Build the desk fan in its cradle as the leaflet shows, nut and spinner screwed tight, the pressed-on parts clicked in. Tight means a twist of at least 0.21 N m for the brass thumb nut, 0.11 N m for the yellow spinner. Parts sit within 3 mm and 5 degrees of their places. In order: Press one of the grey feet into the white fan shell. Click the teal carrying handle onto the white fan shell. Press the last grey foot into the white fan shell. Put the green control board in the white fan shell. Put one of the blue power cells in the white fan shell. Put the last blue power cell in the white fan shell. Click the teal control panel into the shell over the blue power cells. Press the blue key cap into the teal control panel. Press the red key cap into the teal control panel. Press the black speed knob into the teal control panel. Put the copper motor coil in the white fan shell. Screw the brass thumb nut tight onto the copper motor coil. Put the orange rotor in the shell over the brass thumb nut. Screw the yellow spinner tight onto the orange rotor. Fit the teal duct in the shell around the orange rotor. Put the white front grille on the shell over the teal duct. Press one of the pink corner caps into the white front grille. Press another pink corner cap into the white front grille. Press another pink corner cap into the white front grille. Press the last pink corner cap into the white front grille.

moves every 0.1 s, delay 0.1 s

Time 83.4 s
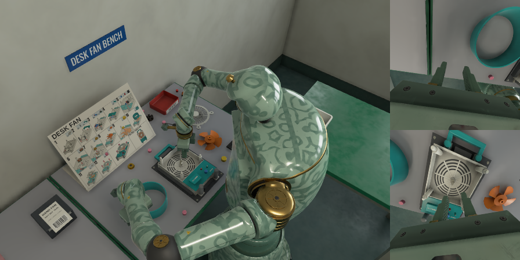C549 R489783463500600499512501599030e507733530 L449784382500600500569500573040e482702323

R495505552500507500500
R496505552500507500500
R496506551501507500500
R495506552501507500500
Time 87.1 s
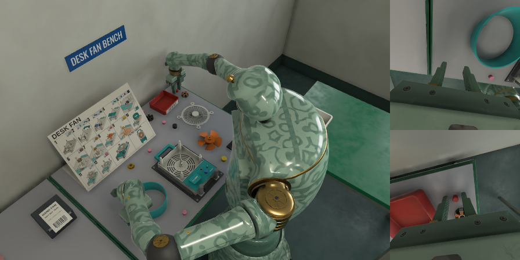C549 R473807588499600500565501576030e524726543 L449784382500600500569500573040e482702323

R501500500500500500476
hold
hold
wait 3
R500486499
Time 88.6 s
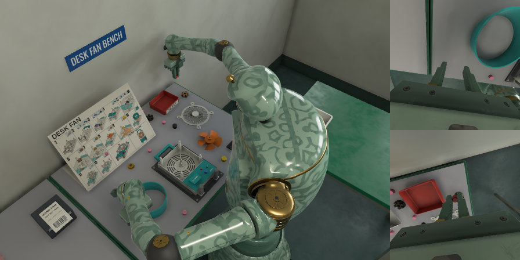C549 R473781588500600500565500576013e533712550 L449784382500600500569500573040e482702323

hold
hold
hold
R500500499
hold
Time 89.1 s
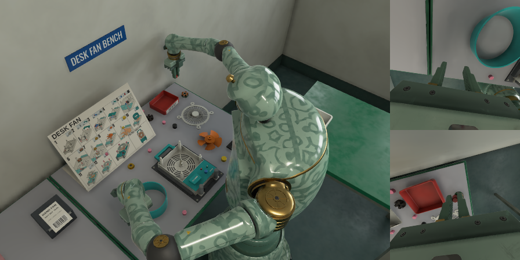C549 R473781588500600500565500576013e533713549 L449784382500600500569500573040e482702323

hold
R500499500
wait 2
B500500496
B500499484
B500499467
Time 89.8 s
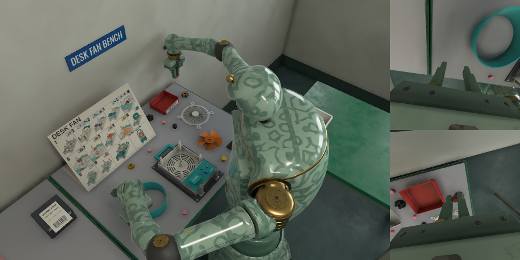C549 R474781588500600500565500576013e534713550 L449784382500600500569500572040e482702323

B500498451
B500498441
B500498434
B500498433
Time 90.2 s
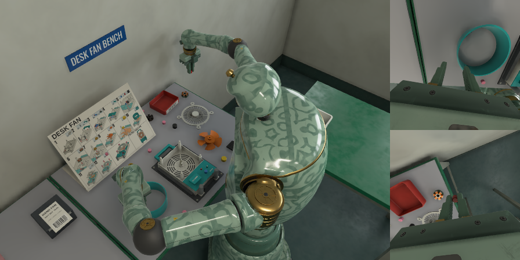C549 R498781600500600500575500566013e552713554 L446784399500600500578500562040e470702336

B499497438
B499498447
B500499460
B500499477
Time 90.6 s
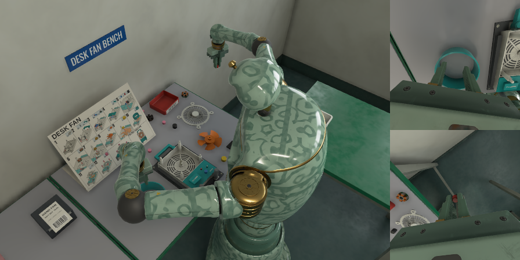C549 R534781611500600500586500552013e578713556 L446784423500600499588500547040e458702357

hold
hold
hold
hold
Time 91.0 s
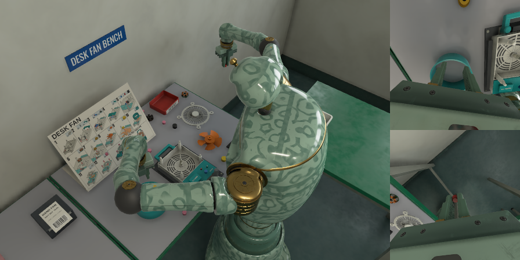C549 R541781613500600500588500548013e584713555 L446784429500600499590500543040e456702362

hold
R498494490500494500500
R496490478500487500500
R493492465500479500500
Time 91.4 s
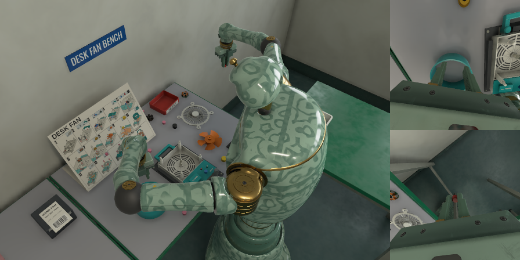C549 R540780610500600500584499554013e585712555 L446784429500600499590500543040e456702361

R491498455499472500500
R490502449498469500500
R490503446498468500500
R489502446498467500500
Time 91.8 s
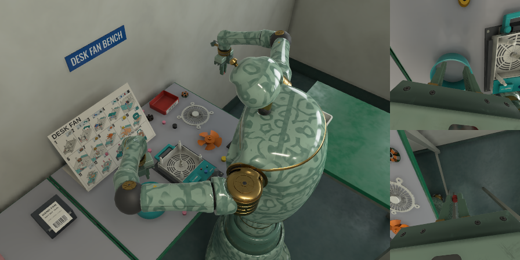C549 R536779591500600501556499583013e595703554 L446784428500600499590500543040e456702361

R489502447498467500500
R489502447499467500500
R489502446499467500500
R489502447499467500500
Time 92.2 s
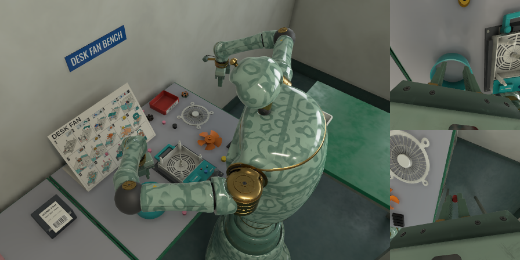C549 R531780565500600501505499600013e598699553 L446784428500600499590500543040e456702361

R488502447499468500500
R488502447499468500500
R489502448499468500500
R489501448499468500500
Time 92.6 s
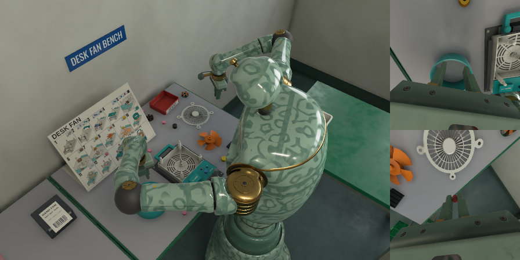C549 R527781545500600501463499593013e596702554 L446784428500600499590500543040e456702361

R488501448499468500500
R488502448499468500500
R488502448500468500500e470531500
R488502448500468500500
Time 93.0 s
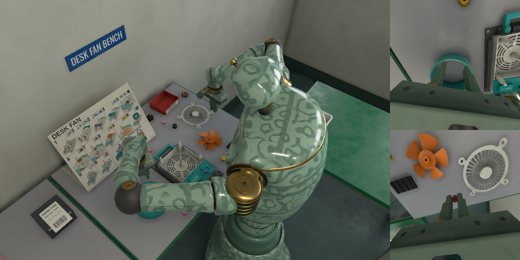C549 R522782523500600500424500565013e588713555 L446784428500600499590500543040e456702361

R488502448500468500500
R489502448499468499500
R488501448499468500500
R488502448500468500500
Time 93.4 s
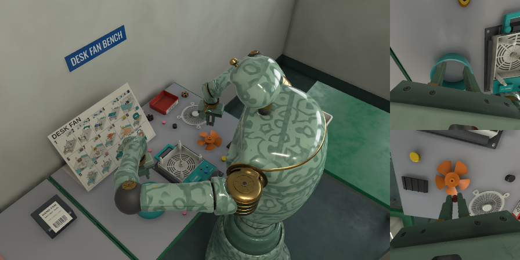C549 R517783497500600500401500517013e566731550 L446784428500600499590500543040e456702361

R489502448500468500500
R489501448500468500500
R489502448499468500500
R489503448499468500500e455519463
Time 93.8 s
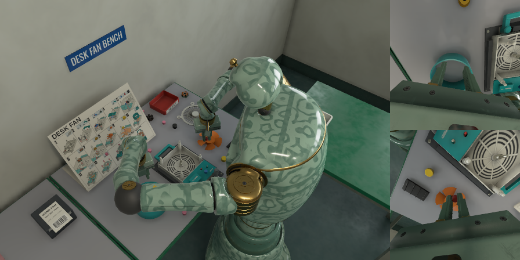C549 R512784475500600500405501468013e544741539 L446784428500600499590500543040e456702361

R489505449499469500500e461519460
R490511452500471500500e471521459
R491517458500475501500
R494516469499482501500
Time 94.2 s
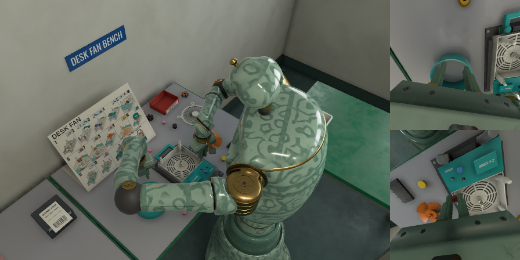C549 R508788456501600501425501434013e532747525 L446784428500600499590500543040e456702361

R497513481499488500500
R498507492
hold
hold
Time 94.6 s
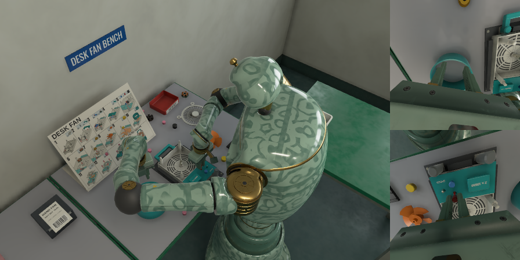C549 R506792449500600500435500424013e529753516 L446784428500600499590500543040e456702362

R501500500
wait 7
R502500499499500500500
R504501498
R503504499499500501500
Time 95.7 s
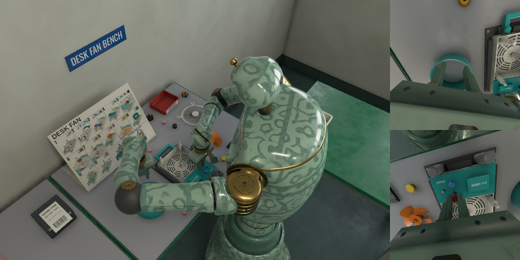C549 R507792449500600499435500424013e530753516 L446784428500600500590500543040e456702361

R502507499
R501509500500500500500
R500509500
R501506500
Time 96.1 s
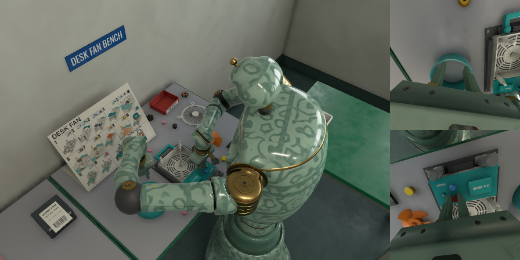C549 R507795449500600499435499424013e532755516 L446784428500600500590500543040e456702361

R501503500
hold
hold
R501502500500500500510
R501502500500500500505
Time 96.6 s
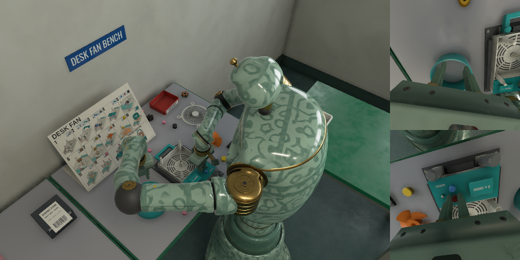C549 R507796449500600499435499424013e533756515 L446784428500600500590500543040e456702361

hold
R500499500
R500494500e498499500
R500486500e492493502
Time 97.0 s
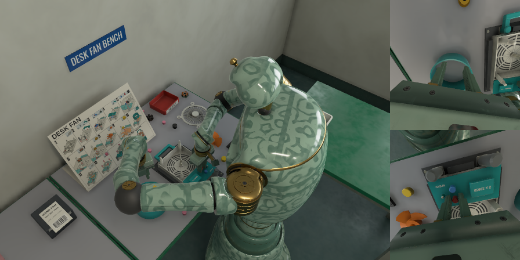C549 R507797449500600499435499424018e533756515 L446784428500600500590500543040e456702361

R497485498e488491500
R493493493
R492502492
R496507495
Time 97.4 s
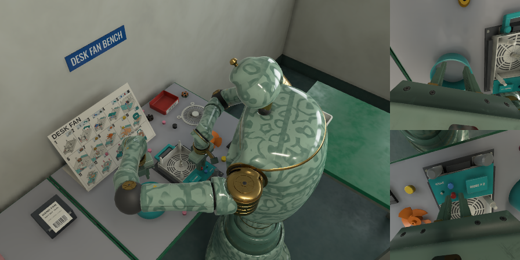C549 R506792447500600499435499424018e530754515 L446784428500600499590500544040e456702361

R500509499
R501511500
R501512500
R501513500
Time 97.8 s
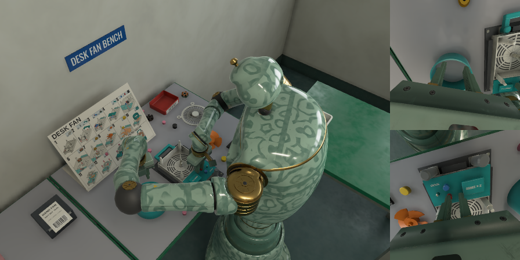C549 R505794446499600499435499424018e530755513 L447784428500600500590500543040e456702362

hold
hold
R501499500
R500485502499501500500
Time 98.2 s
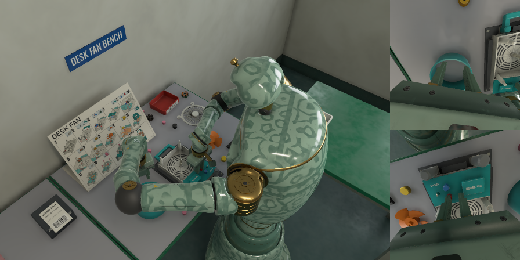C549 R505794446500600499435500424018e530755513 L446784428500600500590500543040e456702361

R497470509499506501500
R494464518499513501522e488471520
R489471530500522500500e499474527
R484482540500528499500
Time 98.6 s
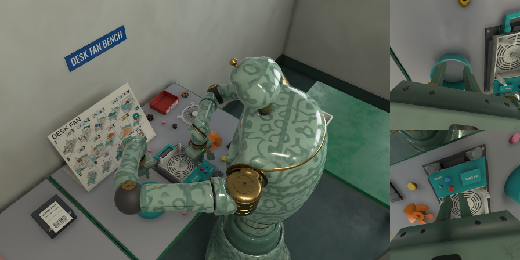C549 R503782452499600498426498433040e525744521 L446784428500600500590500544040e456702361

R482491546500532500500
R482497547500533500500
R482500547501533500500
R482501548501533500500e521493521
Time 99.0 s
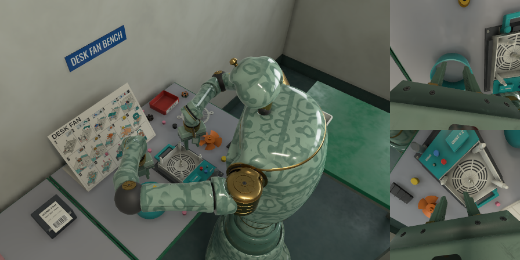C549 R496779469500600498405499469040e531739531 L446784428500600500590500543040e456702361

R482505547501532500500e521497516
R483510546501532500500e519498513
R483514544501532500500e517500509
R484518544501531500500
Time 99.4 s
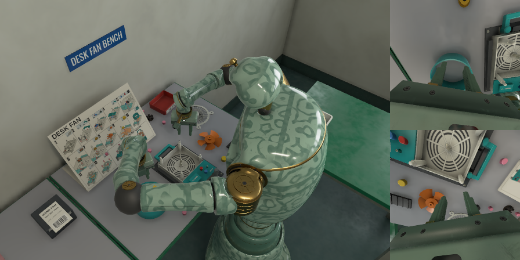C549 R487782492500600499403500524040e541736540 L446784428500600500590500543040e456702361

R483519544501530501500
R484520543501530501500
R484520541501529501500
R486520538500527501500
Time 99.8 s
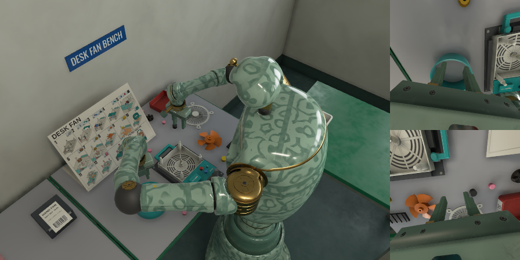C549 R480790508500600500420500560040e545737541 L446784428500600500590500543040e456702361

R489518527500520500500
R493515516501512500500
R497509507501505501500
hold
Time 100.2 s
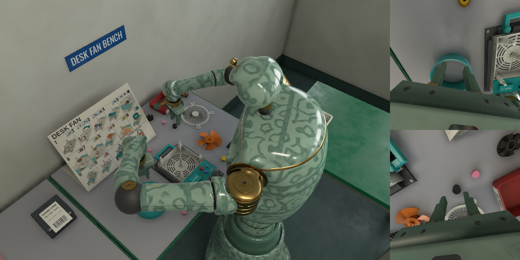C549 R475798521501600500443501582040e545739540 L446784428500600500590500543040e456702361

hold
hold
hold
hold
R498507498499500500500
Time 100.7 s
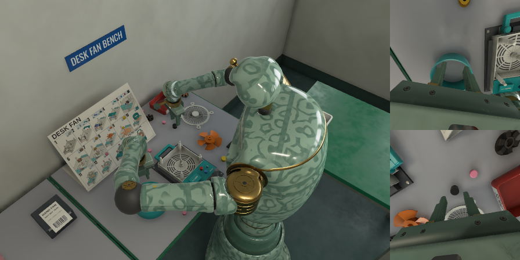C549 R475798521500600500443500582040e545739540 L446784428500600500590500543040e456702361

R496515497
R497518498499500499500
R499516498
R500511499
